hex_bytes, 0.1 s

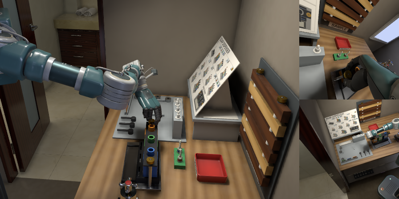R 23 612 959, 0 100 0, 65 0 -76, 24, tips 14 28 124, 25 66 125, 6 68 126, -9 40 62, -21 39 56. Base. Camera 750, 1 47 88, 100 -2 0

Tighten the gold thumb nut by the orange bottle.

7FE800804802801705AB38067E68067FA82480080080F7FF8027FC8177FE80080C800800800
